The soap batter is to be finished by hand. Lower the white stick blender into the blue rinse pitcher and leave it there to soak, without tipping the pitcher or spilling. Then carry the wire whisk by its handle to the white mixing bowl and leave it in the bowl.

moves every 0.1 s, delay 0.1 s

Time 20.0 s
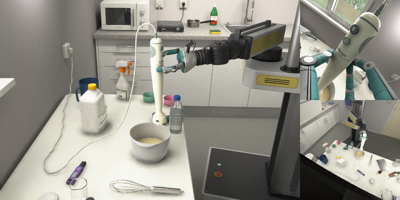C524 R507587516403510479478495597029t500450646i502506646m489505641e584581549

R492499517499503501500
R488499524500504501500
R484499531500506500500t500536490i488473483
R481498537500508500500
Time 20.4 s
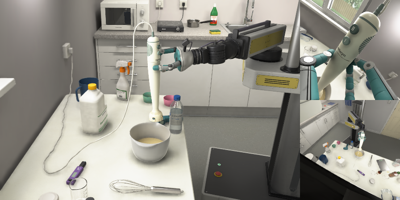C524 R505587521402510482481496598029t500450646i502505646m490505641e582582552

R478498542500509500500i489473483m513484488
R476497546500509501500
R475497547500509501500
R475498547500510500500
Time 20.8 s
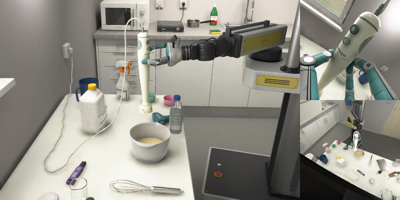C524 R496587538401509493493495600029t500450646i502505646m490505641e575582560

R474498547500510500500
R473498547501510500500
R473498547501510500500
R472498546500510500500t500536489i490473484
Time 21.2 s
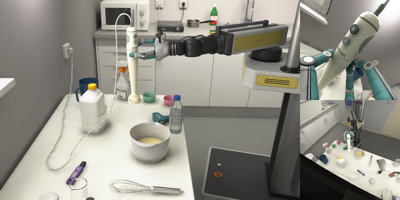C524 R482587562401508509508493599029t500450646i502505646m490505641e565582569

R471497545500510500500
R471497545500509500500m512483489
R471498545500509501500
R469499544500509501500i490474485
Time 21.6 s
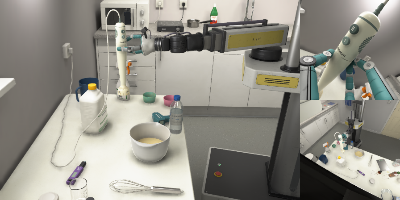C524 R469586582403508523522492597029t500450646i503505646m490504641e552581578

R468498543501509501500
R467498543501508501500
R467498543500508501500
R466499541500508501500i491475486
